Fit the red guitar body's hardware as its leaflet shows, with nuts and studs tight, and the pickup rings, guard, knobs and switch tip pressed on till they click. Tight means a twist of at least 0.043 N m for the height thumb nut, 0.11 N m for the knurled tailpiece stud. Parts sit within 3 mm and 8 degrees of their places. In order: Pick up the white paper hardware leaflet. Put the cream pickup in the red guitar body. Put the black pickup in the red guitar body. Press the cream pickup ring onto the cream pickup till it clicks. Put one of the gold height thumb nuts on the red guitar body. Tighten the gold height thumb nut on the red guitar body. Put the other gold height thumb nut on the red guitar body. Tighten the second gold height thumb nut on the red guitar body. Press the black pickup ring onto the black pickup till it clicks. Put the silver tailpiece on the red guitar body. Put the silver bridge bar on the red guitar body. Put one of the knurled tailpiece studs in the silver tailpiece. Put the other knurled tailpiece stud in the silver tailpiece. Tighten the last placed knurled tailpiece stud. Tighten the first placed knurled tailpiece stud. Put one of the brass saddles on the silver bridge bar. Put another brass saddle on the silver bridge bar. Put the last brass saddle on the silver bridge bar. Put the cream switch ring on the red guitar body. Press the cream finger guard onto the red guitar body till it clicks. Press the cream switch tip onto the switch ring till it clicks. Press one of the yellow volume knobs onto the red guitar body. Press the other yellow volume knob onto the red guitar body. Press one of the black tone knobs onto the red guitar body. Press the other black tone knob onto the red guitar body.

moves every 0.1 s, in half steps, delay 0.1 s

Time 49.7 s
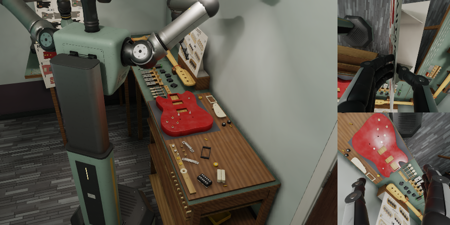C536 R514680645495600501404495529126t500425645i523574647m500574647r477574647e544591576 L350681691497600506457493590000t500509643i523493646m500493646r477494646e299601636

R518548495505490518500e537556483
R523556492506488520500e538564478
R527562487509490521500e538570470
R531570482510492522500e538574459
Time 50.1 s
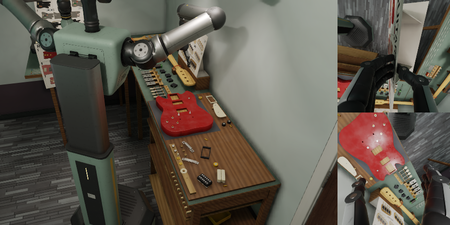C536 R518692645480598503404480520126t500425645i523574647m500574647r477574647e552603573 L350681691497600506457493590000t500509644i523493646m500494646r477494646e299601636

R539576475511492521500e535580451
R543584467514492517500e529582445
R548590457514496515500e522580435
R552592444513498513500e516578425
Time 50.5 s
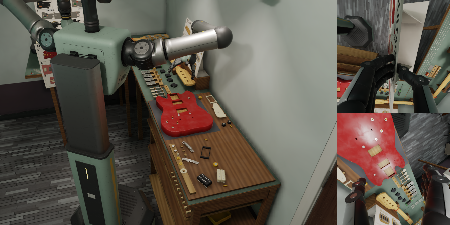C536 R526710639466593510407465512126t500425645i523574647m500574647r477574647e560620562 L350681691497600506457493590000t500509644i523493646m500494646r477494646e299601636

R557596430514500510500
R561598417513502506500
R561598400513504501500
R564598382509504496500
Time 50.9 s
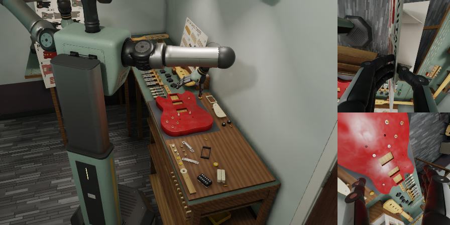C536 R539731624460590519410458509126t500425645i523574647m500574647r477574647e561636543 L350681691497600506457493590000t500509644i523493646m500494646r477494646e299601636

R561592367507504493500e472536394
R560586354505506490500e467520398
R556576344500506486500
R553566329496504483500
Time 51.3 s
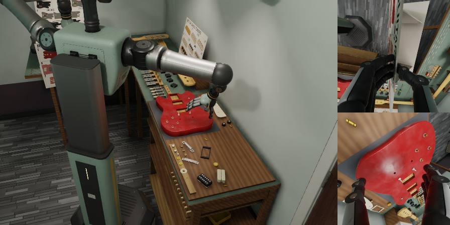C536 R552751594466591524408462510126t500425645i523574647m500574647r477574647e556644520 L350681690497600506457493590000t500509644i523493646m500494646r477494646e299601636

R545552325495502482500
R539540322491502479500
R532528322488502482500
R525514330486500483500
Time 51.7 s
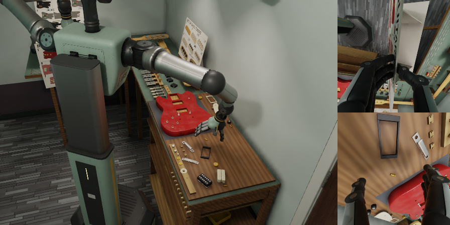C536 R563762556479596520404476513126t500425645i523574647m500574647r477574647e544643500 L350681690497600506457493590000t500509644i523493646m500494646r477494646e300601636

R520504337485500484500e449468445
R514494350485498484500e447470448
R510488362486498485500e451472458
R505484384487498487500
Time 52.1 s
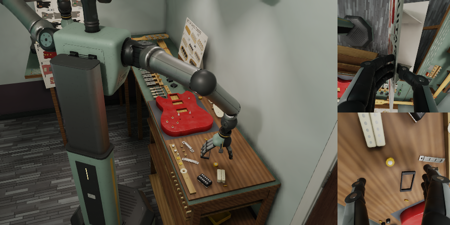C536 R567763521490599510402489514126t500425645i523574647m500574647r477574647e533636488 L350681691497600506457493590000t500509644i523493646m500494646r477494646e300601637

R503484402487498492500
R500484423488498493500
R501488447
R501492468496500498500 Lt500479489i500516492
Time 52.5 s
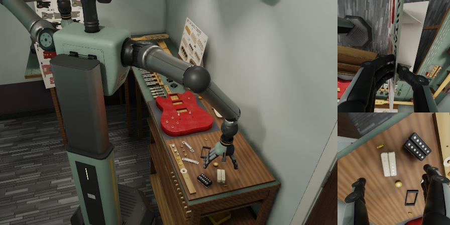C536 R568759502496600501401496513126t500425645i523574647m500574647r477574647e526630483 L350681691497600506457493590000t500509644i523493646m500494646r477494646e300601637

hold
R499498498499500498500
hold
R499500498
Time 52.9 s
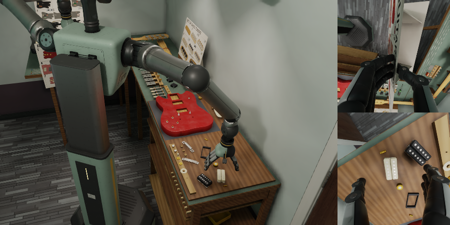C536 R568759499497600500401497513126t500425645i523574647m500574647r477574647e525628482 L350681691497600506457493590000t500509644i523494646m500494646r477494646e300601637

Rt500501500i500499500m500499500r500499500
R499494498t500505500i500495500m500495500r500495500
R497488499t500508500i500492500m500492500r500492500e491498494
R496502498t500510500i500491500m500491500r500491500
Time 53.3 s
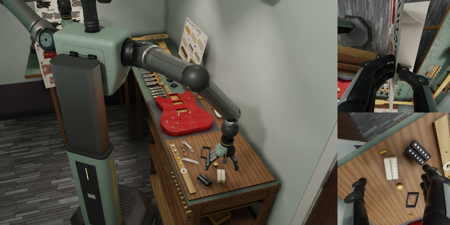C536 R568758499497600500401497513125t500428645i523570647m500570647r477570647e525628482 L350681691497600506457493590000t500509644i523494646m500494646r477494646e300601637

R496522498t500510500i500490500m500490500r500490500
R499528498t500508500i500490500m500490500r500490500
R499524498t500507499i500489499m500489499r500489499
R500514500t500506499i500489499m500489499r500489499
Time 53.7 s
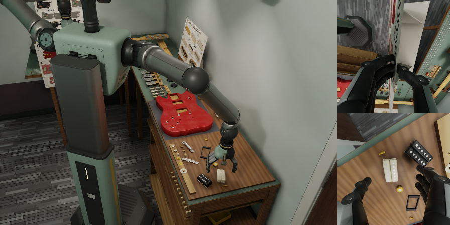C536 R568762499497600500401497513101t500439646i523557647m500557647r477557647e526630482 L350681691497600506457493590000t500509644i523494646m500494646r477494646e300601637

R499504498t500506500i500489500m500489500r500489500
Rt500507499i500489500m500489500r500489500
Rt500508499i500489500m500489500r500489500
Rt500509500i500489500m500489500r500489500
